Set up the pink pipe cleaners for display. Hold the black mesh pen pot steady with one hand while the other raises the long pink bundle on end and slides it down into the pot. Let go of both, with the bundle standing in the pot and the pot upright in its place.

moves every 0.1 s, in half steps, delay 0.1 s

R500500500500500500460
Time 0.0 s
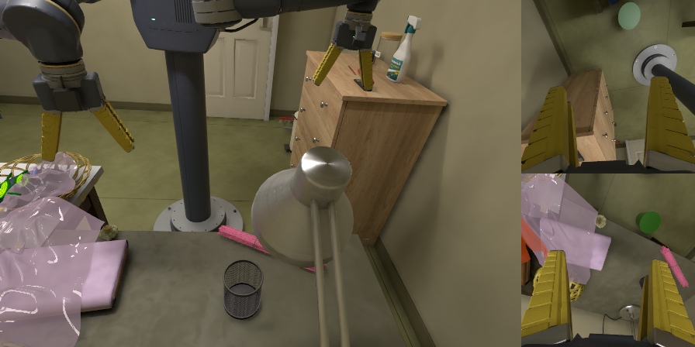C536 R421577368500600500593500537111e354523423 L562555439500600500400500505110e480509415

R506504501500498500460 L494506490498502501500
R514510503499494498460 L488516474495506503500
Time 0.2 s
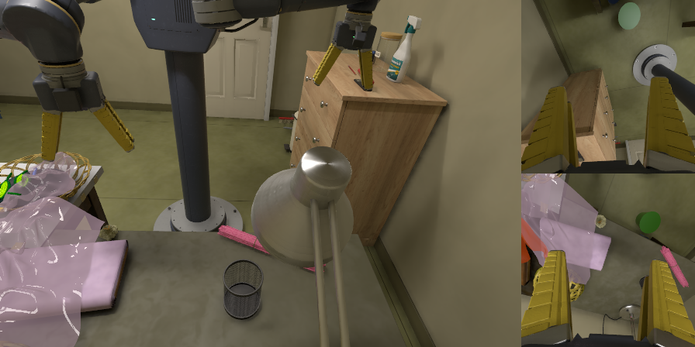C536 R421577368500600500593500537111e354523423 L562555438500600500400500505110e480509415

R527518507495490497500 L479528452491512504500
R539524508493486494462 L470538431486518507500
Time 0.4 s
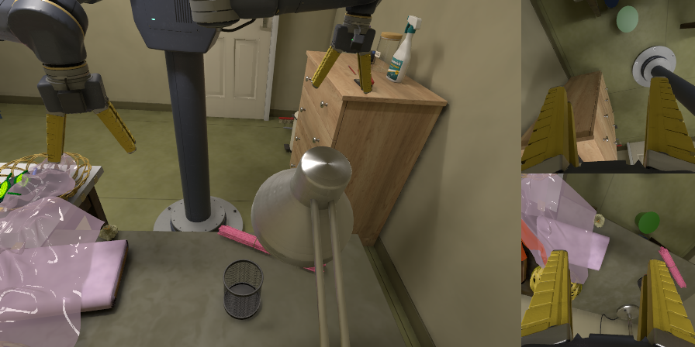C536 R423578368501600499592499539101e355524423 L560557435499600498400499508110e478508415

R549532510493482494500 L463544417484522508500
R553538511492480492500 L462546412481522510500
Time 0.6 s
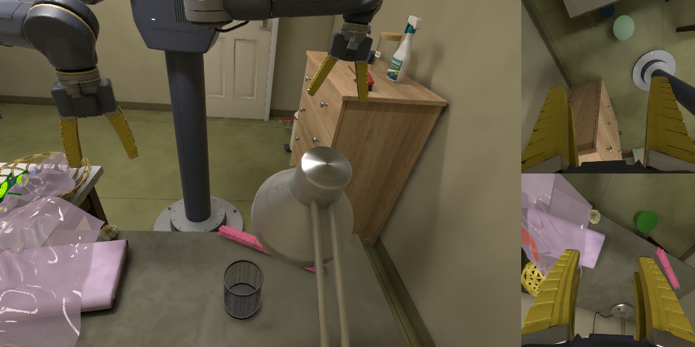C536 R428582370503600496589499546072e357528423 L556563425495599491402496517110e474509416

R559542513490480491500 L460548412481522510500
R559542513490480491500 L460548414479522509500
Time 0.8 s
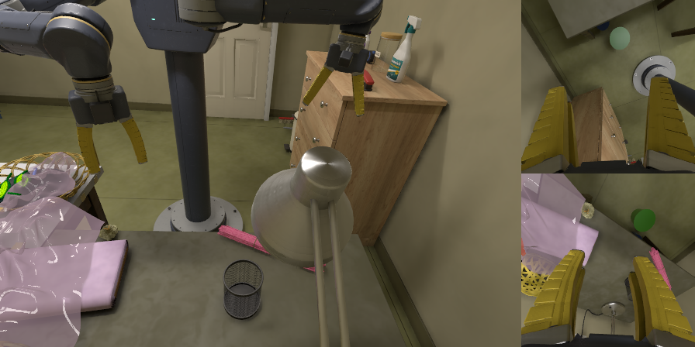C536 R433585371506600494586498551069e359531423 L552567418491599487403494523110e472509416

R559542511490478491500 L460548412479522509500
R559542511490478491500 L460546412479522509500
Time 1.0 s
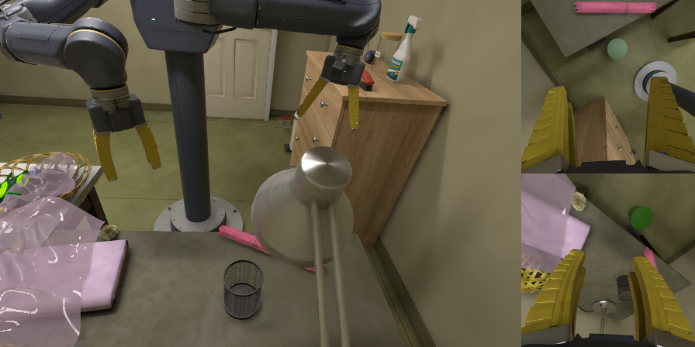C536 R439589372509599491582497557069e361535424 L548572409487597481405493531110e470509416

R561542513490478491500 L461548410479522509500
R559540513490480491500 L462550412479522509500
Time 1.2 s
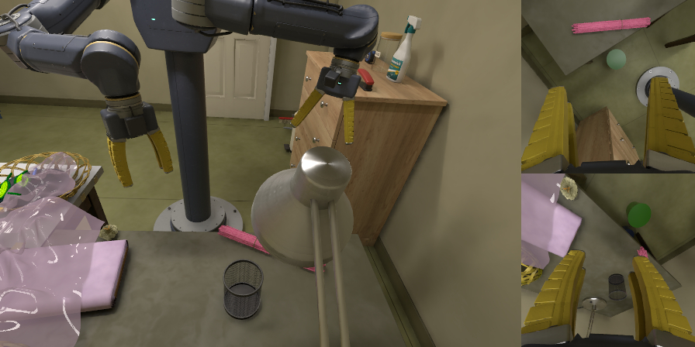C536 R445594373513599489577497564069e364540425 L544577400482595476408492539110e469510416

R559538513490478491500 L462550414479522511500
R559536513490478491500 L462550414479520511500
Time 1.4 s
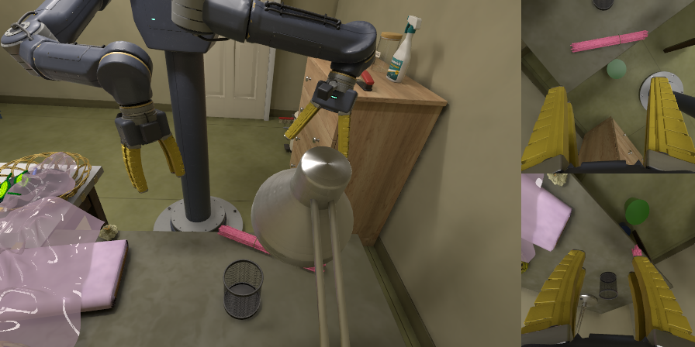C536 R453599374518597486570497571069e369546427 L539583388474592470413492549110e470513416

R562536515490478491500 L462552412479520511500
R560534515490480491500 L462552414479522511500
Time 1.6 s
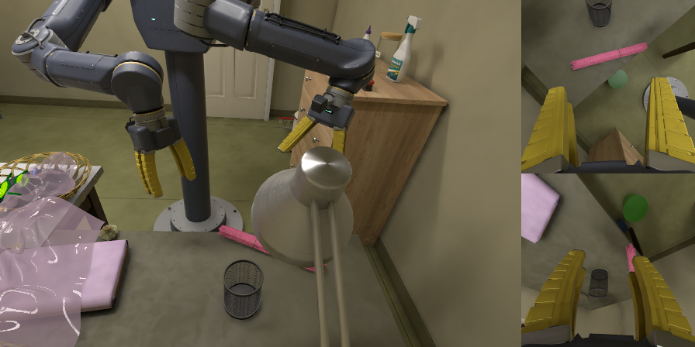C536 R458602375521597485566498575069e371548428 L536587382470590467416492554110e470514416

R560534515490478491500 L464552415479522511500
R558534515490478491500 L464552415479520511500
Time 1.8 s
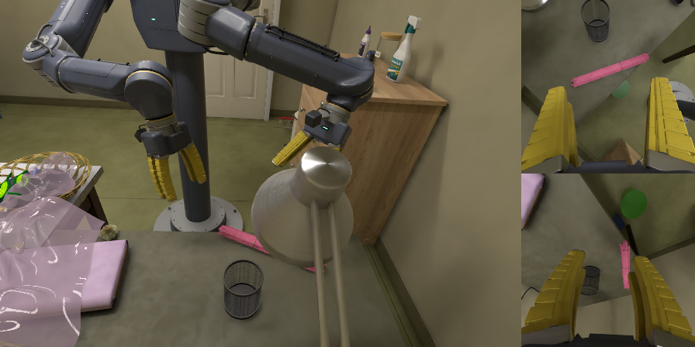C536 R464605377524596483560499580069e374551430 L531593373463586464422492562110e473518416

R558536515490478491500 L461554416478520513500
R559538513490478491500 L464552415478520513500
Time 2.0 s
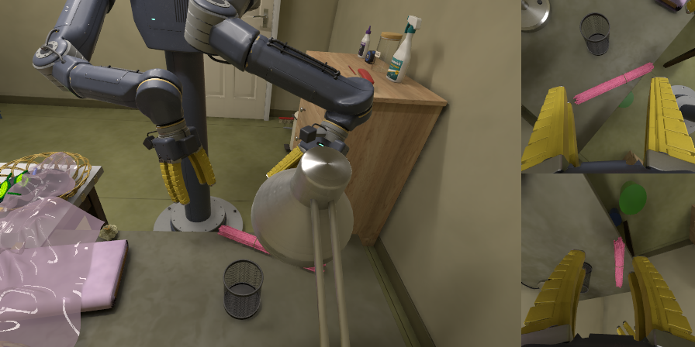C536 R470609378529594483553500585069e378554431 L527598364457581461427493568110e476522416

R555538510492480492500 L465552417479520511500
R548538508493484494500 L465550417479520511500
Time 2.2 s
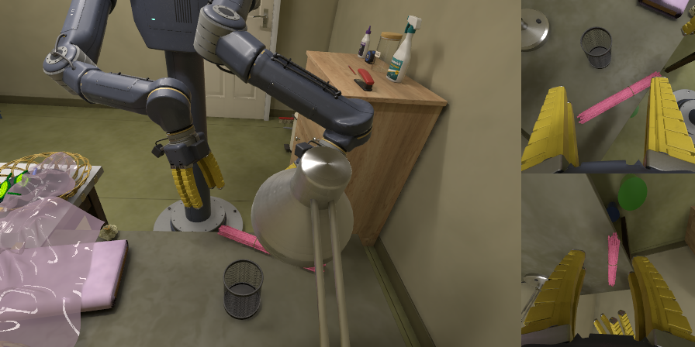C536 R477613380533593482546501589069e382557433 L523604355450576460433494574110e481526417

R536534505493488494500 L470544431481516510500
R525528500495492497500 L479532445484512508500
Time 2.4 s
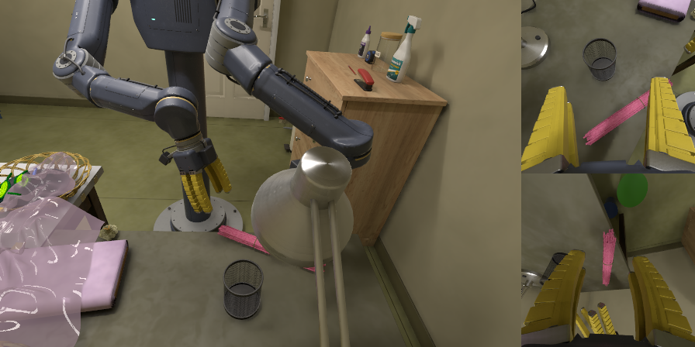C536 R481617380535592482541502591069e386559435 L519609347443571459439497579110e487532418

R513518499 L486518466488506505500
hold
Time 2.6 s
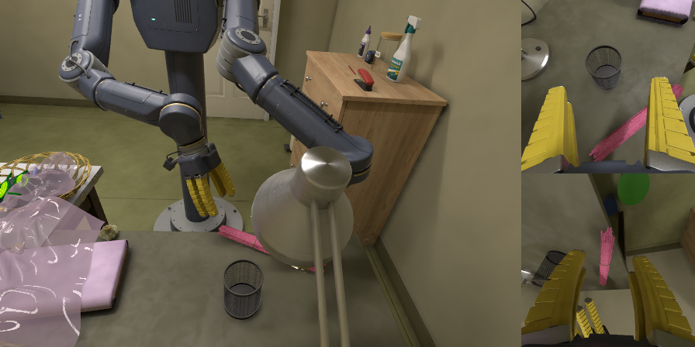C536 R484620380537591481538503592069e389561437 L517612341439567458442499582110e494538419

L500502498
R498500500
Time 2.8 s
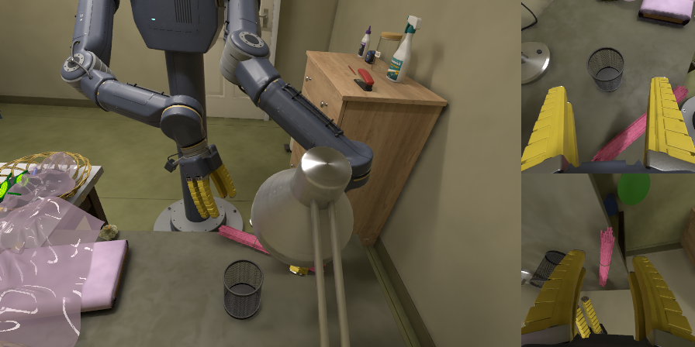C536 R484620380537591481539503592069e389561437 L517612341439567457442500581110e494538420

hold
hold
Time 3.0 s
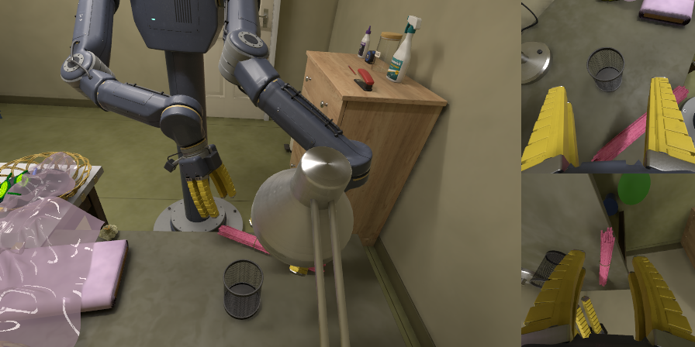C536 R484620380537591481539503592069e389561437 L517613341440567457442500581110e494538420

Re494486490
R500500500500498498500e492474484
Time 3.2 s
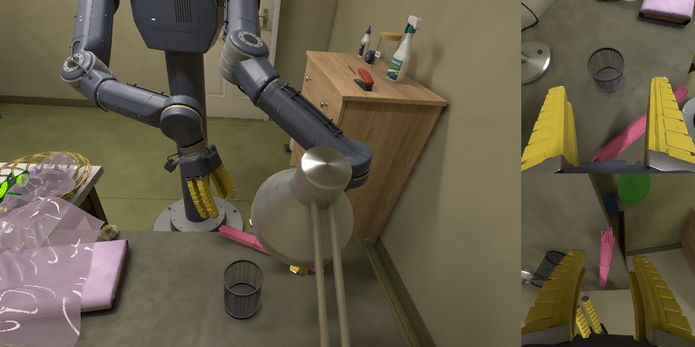C536 R484620380537591481539503592069e389561437 L517612341440567457442500581110e494538420

R500500498e492472484
R505516497500500498500e503490495 L493510494
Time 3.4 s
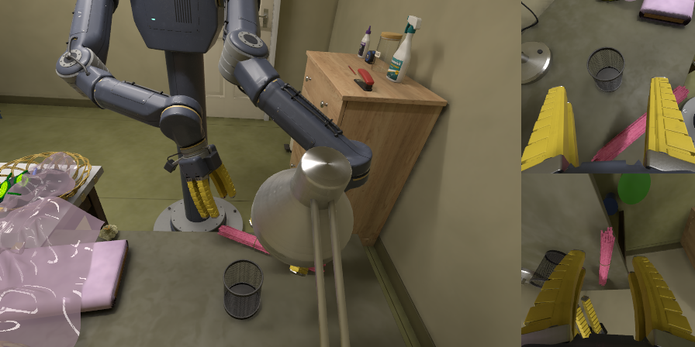C536 R484620380538591481538503592069e388559435 L517613341440567457442500581110e494538420

R510532492501500496500 L483524485
R519556488501500494500 L469540476500500498500
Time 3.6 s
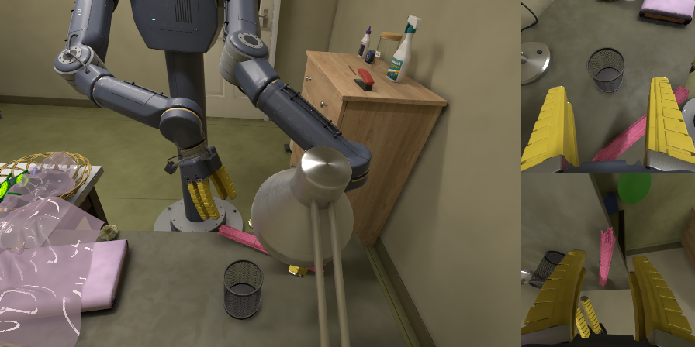C536 R485623379539590482538503592069e389558435 L515615339440567457442500581110e494540420

R527570484502500492500 L459550467
R532572485 L457550467500498498500
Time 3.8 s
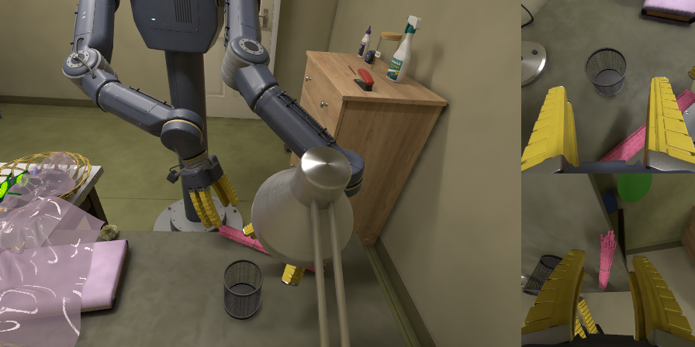C536 R486628378540590482538501592069e391559436 L512618337440568457442500582110e495542421

R528562488499500498500 L466544473
R523546491 L472532479
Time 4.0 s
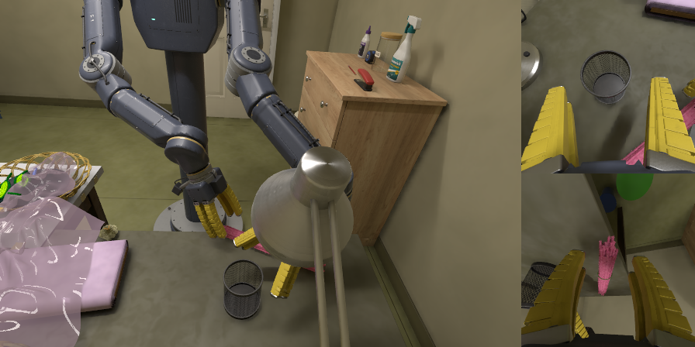C536 R490636376542589483538500593069e399561440 L508624334440568458442500581110e497547423

R516534494 L479524484
R512518495 L488514491
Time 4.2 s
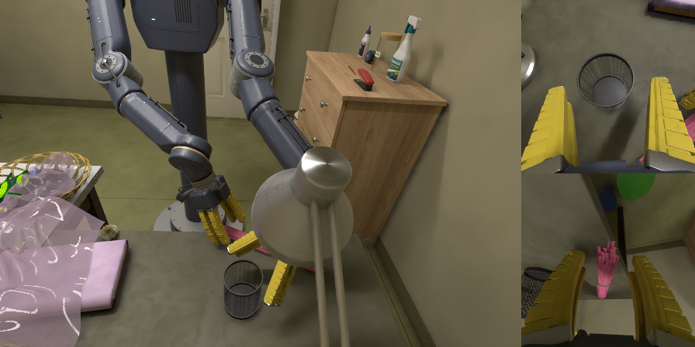C536 R492640376542589483538500593069e406562442 L505627332440568457442500581110e499550424

hold
hold
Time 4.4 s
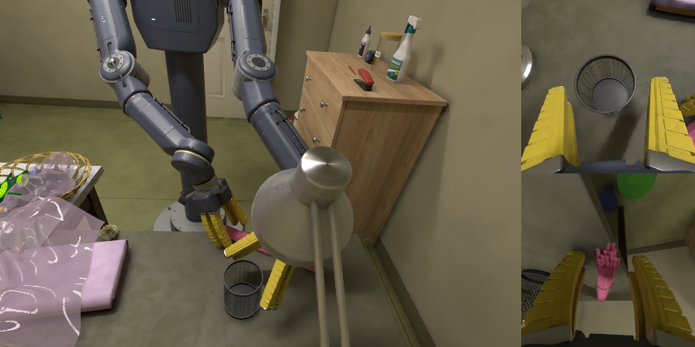C536 R492642375542589482538500592069e410561444 L504628331441568457441500581110e501551425

R500502500
R500502500500500498460 L500500500500500500464
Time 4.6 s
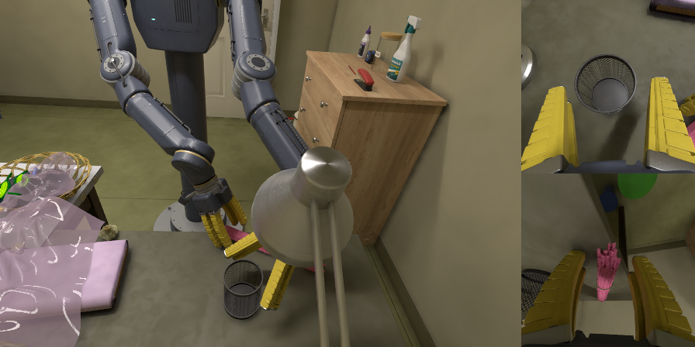C536 R492642375542589482538501592069e410561444 L504628331441568457441500581110e500551425

R500502500500500498460
R500502500500500500460
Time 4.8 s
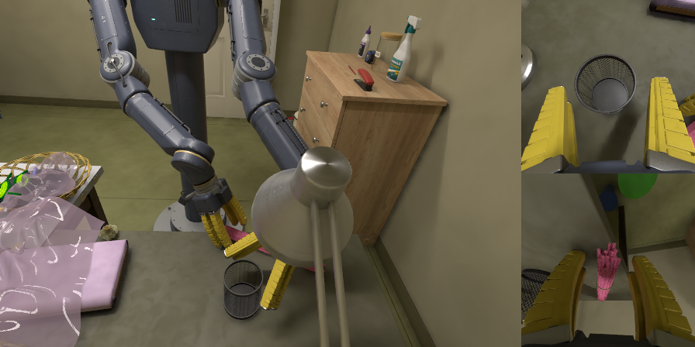C536 R492642375542589482538501592069e410561444 L504628331441568457441500581110e500551425

hold
R501502504502500499460
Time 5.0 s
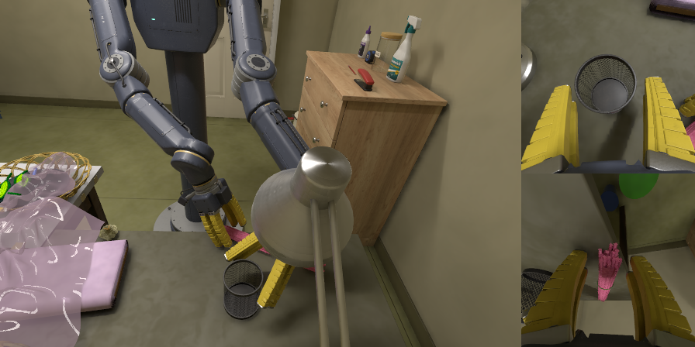C536 R492642375542589481538502592058e410561444 L504628331441568457441500581094e500551425

R501502504502500499460
R501502502502500499461
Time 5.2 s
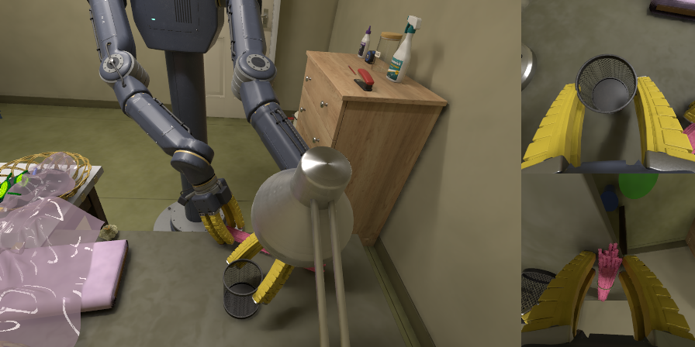C536 R492642375542589482538501592033e410561444 L504628331441568457441500581077e500551425

hold
R501502502500500500500
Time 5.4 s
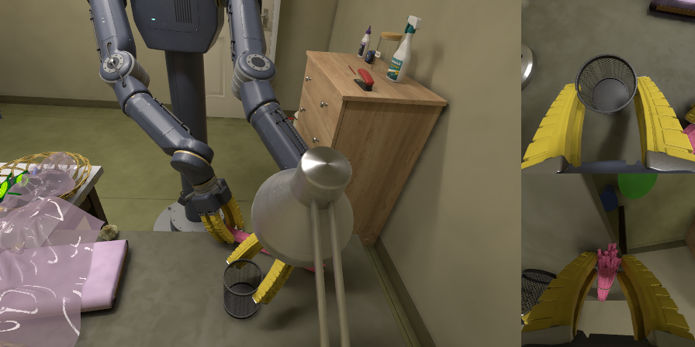C536 R492642375542589482538500592032e410561444 L504628331441568457441500581077e500551425

hold
R501500502
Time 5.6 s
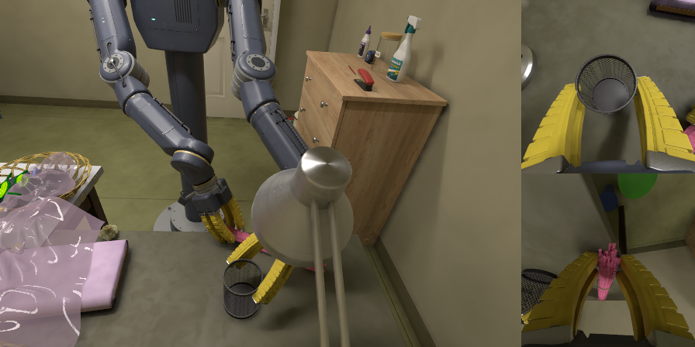C536 R492642375542589482538501592027e410561444 L504628331441568457441500581077e500551425

R501494504498494501500
R500484510495488505500
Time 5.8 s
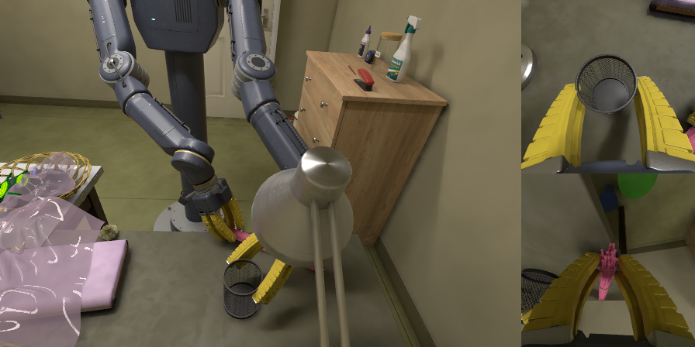C536 R492642375542589482538501593023e410561444 L504628331441568457441500581077e500551425

R496468509487480509500
R492458508483476512500
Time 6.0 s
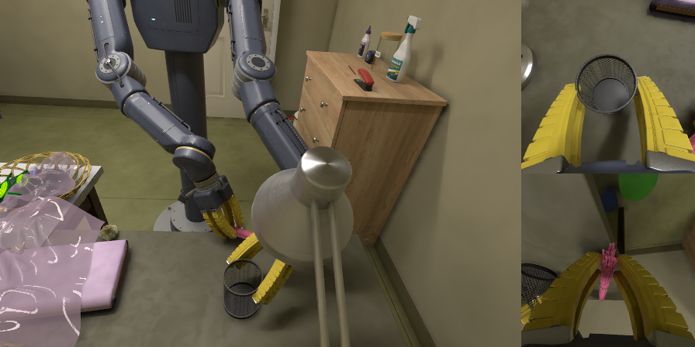C536 R492640377541589482533504594019e408562443 L504628331441568457441500581077e500551425

R491452504480472514500
R488450497480472516500e467474473
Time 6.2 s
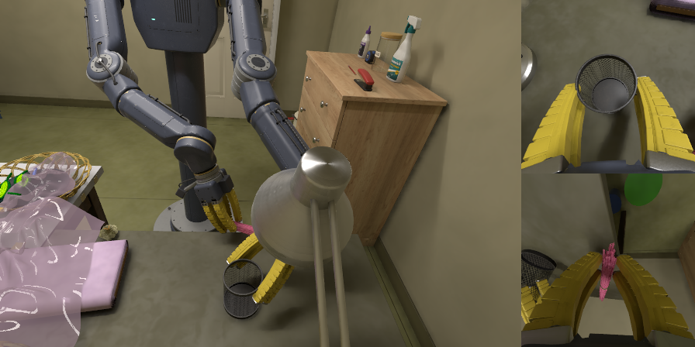C536 R491633378538590478520515597017e401561440 L504628331441568457441500581077e500551425

R486448490480474516500
R485446486478474515500
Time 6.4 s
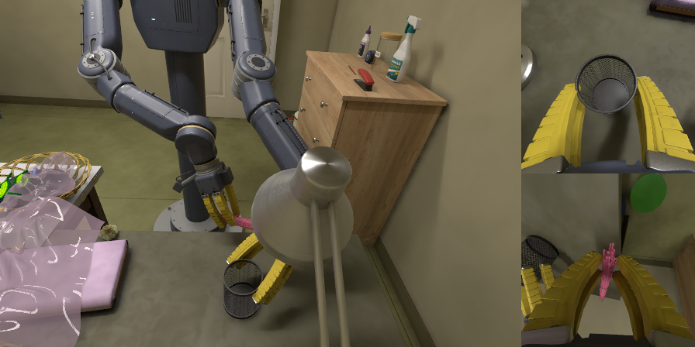C536 R490629377535590475512521597017e399559438 L504628331441568457441500581077e500551425

R483446484478474515500
R484444482477474517500
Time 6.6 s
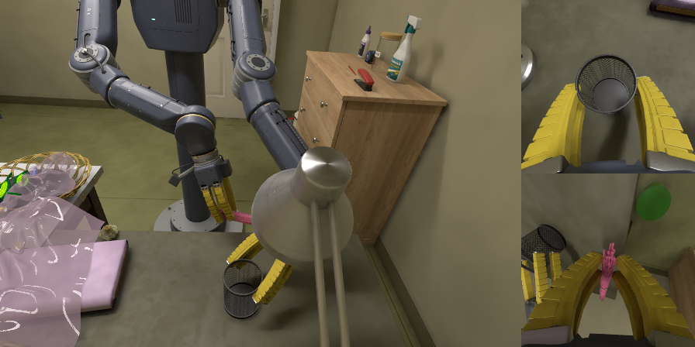C536 R488624375533590471502530595017e396556436 L504628331441568457441500581077e500551425

R483444477477474517500
R482444475475474517500
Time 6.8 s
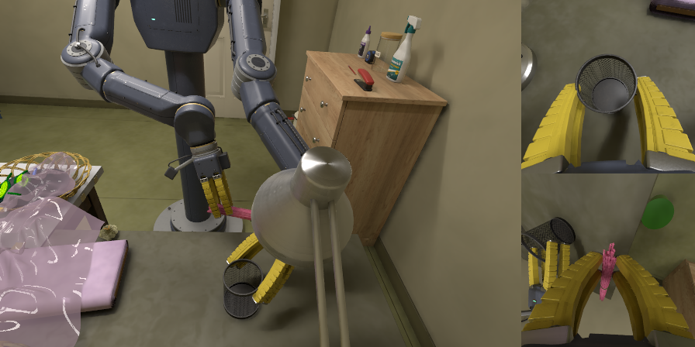C536 R487618373530589467491537592017e394553434 L504628331441568457441500581077e500551425

R482444475476476515500
R482442475475476517500
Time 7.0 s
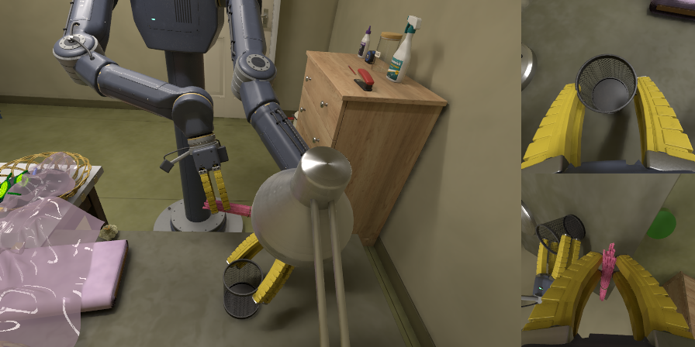C536 R485612371528588461480545587017e392549431 L504628331441568457441500581077e500551425

R482444475477476517500
R482442475475476517500
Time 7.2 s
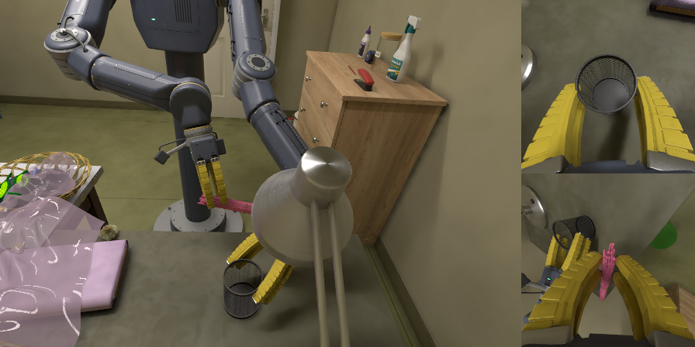C536 R482605368526585455467552579017e388544429 L504628331441568457441500581077e500551425

R480440472475476517500e476456482
R480442472475476517500e478454482
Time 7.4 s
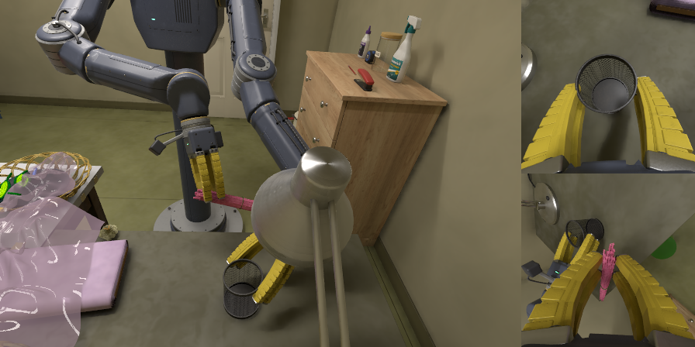C536 R480598365525583450457556571017e386539427 L504628331441568457441500581077e500551425

R482442475475478518500
R479440476475478518500
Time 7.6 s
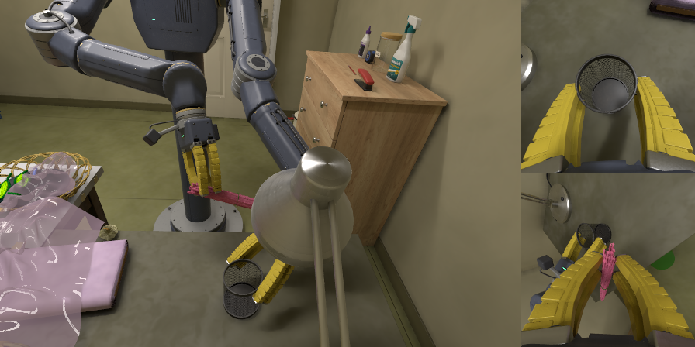C536 R479594363525580446450559564017e385537426 L504628331441568457441500581077e500551425

R479438476475478518500
R481440477477478519500
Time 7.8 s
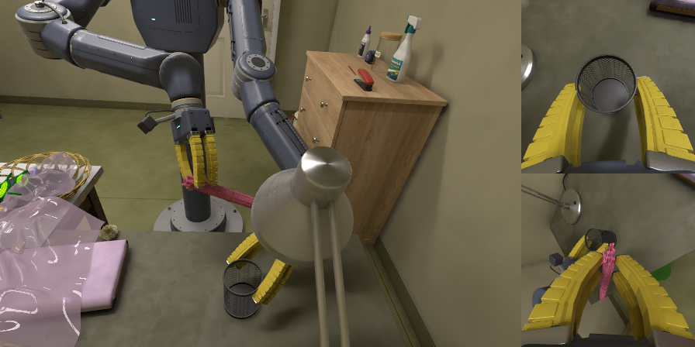C536 R476587360524577441441560554017e382533424 L504628331441568457441500581077e500551425

R483440479477480519500
R483438479474480520500
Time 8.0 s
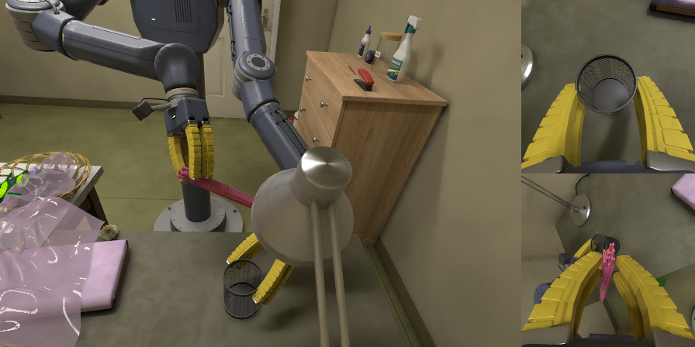C536 R474580357523572435432560542017e379526423 L504628331441568457441500581077e500551425

R484440482474480520500
R483440484474480520500
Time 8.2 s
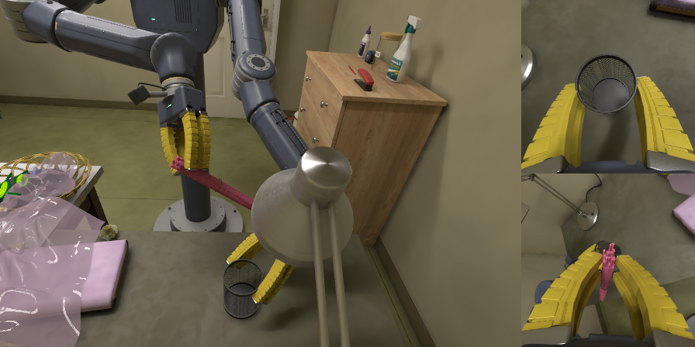C536 R472573356523567430424558530017e377522422 L504628331441568457441500581077e500551425

R485442486474480520500
R487442484474480520500
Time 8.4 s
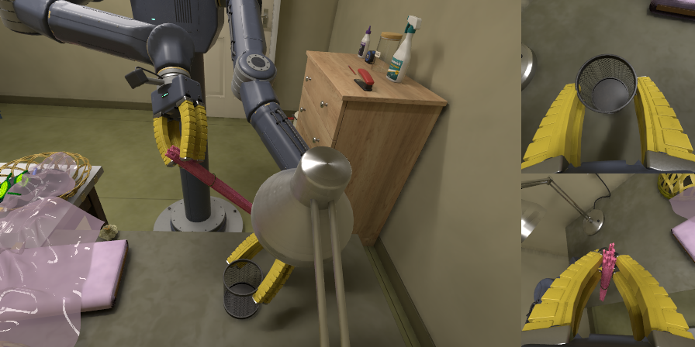C536 R471569354523564427420555522017e376520421 L504628331441568457441500581077e500551425

R493444486474482520500
R495448486474482520500
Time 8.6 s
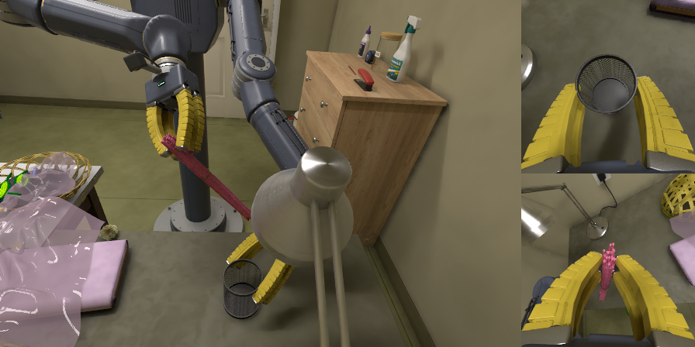C536 R470563353524559423414550511017e374516421 L504628331441568457441500581077e500551425

R499452487474480520500
R503454486475480518500
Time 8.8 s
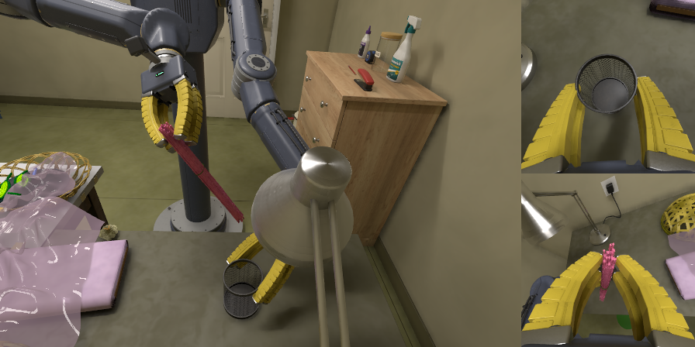C536 R470556351526552418409542498017e372511420 L504628331441568457441500581077e500551425

R510460486477478519500
R518464484477478519500
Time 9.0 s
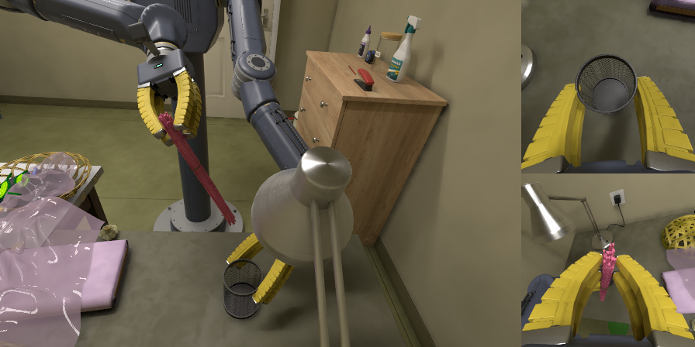C536 R470552350529546416407535488017e371508420 L504628331441568457441500581077e500551425

R525474482475476518500e510474500
R533482482475476518500e516480500
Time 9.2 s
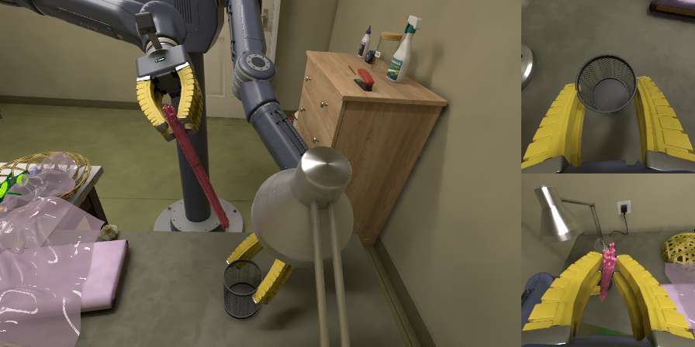C536 R472549348531543415406529480017e372507420 L504628331441568457441500581077e500551425

R542490480477474517500e524490502
R551500478480472516500e533500502
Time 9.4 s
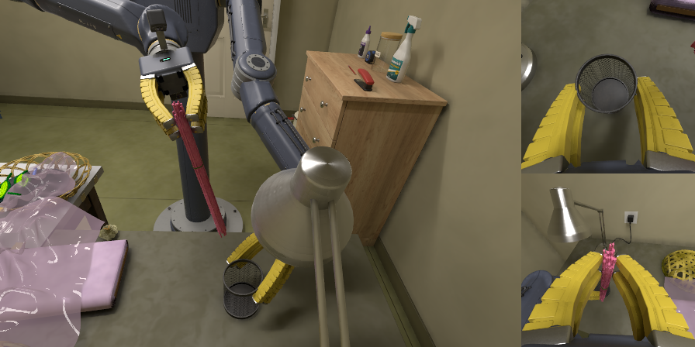C536 R476547346536537415407521470017e374504421 L504628331441568457441500581077e500551425

R564510475482470514500e542510504
R571520472482470514500
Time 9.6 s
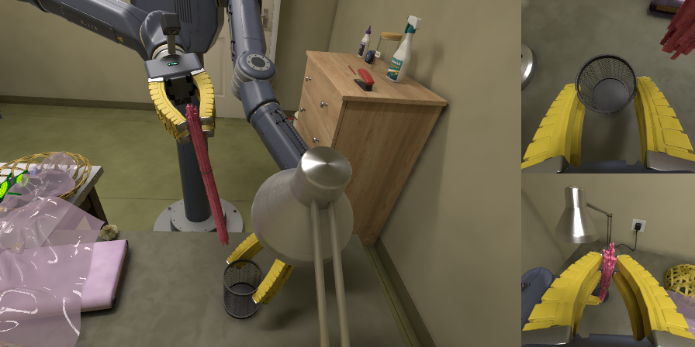C536 R482548344543533416410513459017e377504421 L504628331441568457441500581077e500551425

R564524475487476511500
R550522482490482506500
